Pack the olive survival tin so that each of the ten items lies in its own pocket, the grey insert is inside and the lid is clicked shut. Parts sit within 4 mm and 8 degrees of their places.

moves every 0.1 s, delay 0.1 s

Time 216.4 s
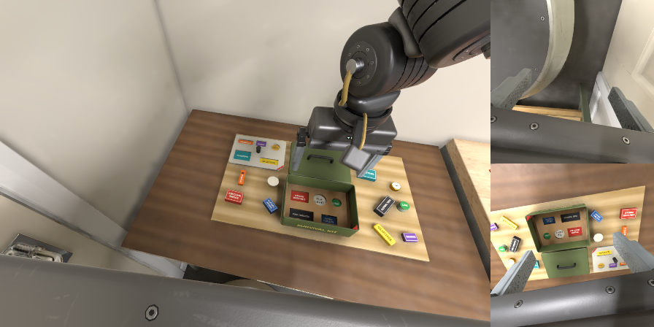C555 R537588305500600500401500512110e598513307 L431776243501600509406498533110e427644226

R500477499e500478501 L500477500e501477501
R500477500e500477501 L500478500e501477504
R500483500e500481502 L500483500e507480519
R500490500e499488502 L501490500e508487523
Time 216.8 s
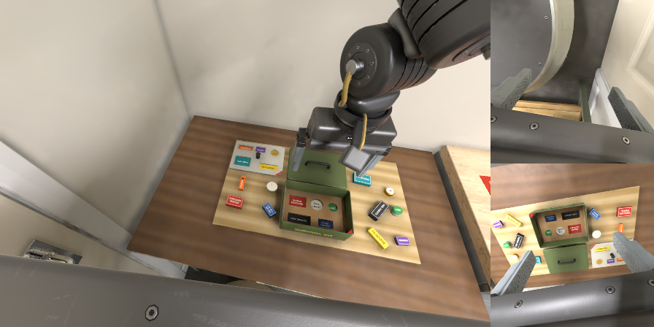C555 R537588305500600500401500512110e598515307 L431776243501600509406498533110e428645227

Le506494516
hold
L499500500
hold
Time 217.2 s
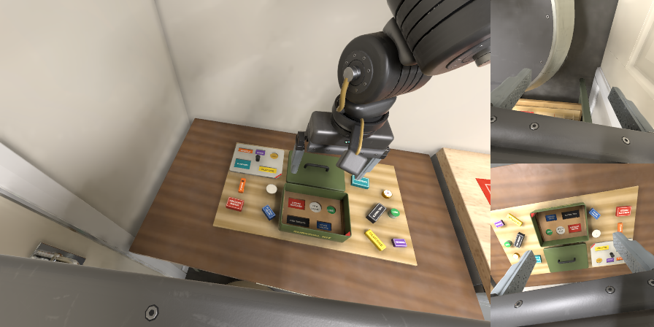C555 R537590305500600500401500512110e597515307 L431778243501600509406499533110e430645233

R500499500
R500501501500501500460
R499504503500504501460e501500500
R498508505499508501460e501500500
